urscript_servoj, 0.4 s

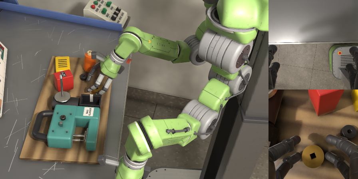R joints -24 -34 53 99 140 102 -108, 472 -59 38, 54 9 -84, 16 -99 0, 45, tips 18 -30 147, 18 31 147, -18 31 147, -18 -31 147. L joints 50 -32 76 81 120 159 151, 340 449 87, 20 0 -98, -8 -100 -1, 126, tips 18 74 147, 18 -74 147, -18 -74 147, -18 74 147. Torso joints 745. Base. Camera 339 1061 1008, -2 -75 -66, -100 -3 6
servoj([-0.4238, -0.5996, 0.9173, 1.7209, 2.4477, 1.7806, -1.8862]) # right
rq_move(164) # right
set_thumb([0.018, -0.030, 0.147]) # right
set_index([0.018, 0.031, 0.147]) # right
set_middle([-0.018, 0.031, 0.147]) # right
set_ring([-0.018, -0.031, 0.147]) # right
servoj([0.8776, -0.5538, 1.3185, 1.4070, 2.1030, 2.7722, 2.6295]) # left
rq_move(0) # left
set_thumb([0.018, 0.074, 0.147]) # left
set_index([0.018, -0.074, 0.147]) # left
set_middle([-0.018, -0.074, 0.147]) # left
set_ring([-0.018, 0.074, 0.147]) # left
set_torso([0.745])
set_base([0.000, 0.000, 0.0000])

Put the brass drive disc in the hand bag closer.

servoj([-0.4228, -0.5974, 0.9084, 1.7184, 2.4546, 1.7678, -1.8793]) # right
rq_move(218) # right
set_thumb([0.018, -0.019, 0.144]) # right
set_index([0.018, 0.015, 0.143]) # right
set_middle([-0.018, 0.015, 0.143]) # right
set_ring([-0.018, -0.015, 0.143]) # right
servoj([0.8769, -0.5529, 1.3179, 1.4065, 2.1028, 2.7720, 2.6302]) # left
